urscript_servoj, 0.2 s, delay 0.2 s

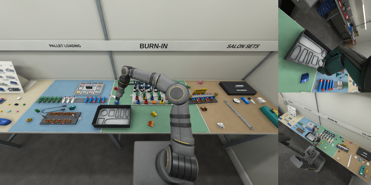R joints 11 54 68 75 -18 73 -113, 441 298 169, 29 19 -94, -87 45 -17, 10, tips 13 23 104, 13 55 105, 5 37 63. Torso joints 548. Base. Head 0 48. Camera 19 159 698, 67 0 -74, 0 -100 0
servoj([0.1887, 0.9439, 1.1799, 1.3105, -0.3202, 1.2769, -1.9709])
rq_move(223)
set_thumb([0.013, 0.023, 0.104])
set_index([0.013, 0.055, 0.105])
set_middle([0.005, 0.037, 0.063])
set_torso([0.548])
set_base([0.000, 0.000, 0.0000])
set_head([0.0000, 0.8392])

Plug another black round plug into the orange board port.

servoj([-0.0701, 1.1509, 1.1532, 0.8537, -0.3295, 1.7018, -2.1837])
set_thumb([0.012, 0.023, 0.105])
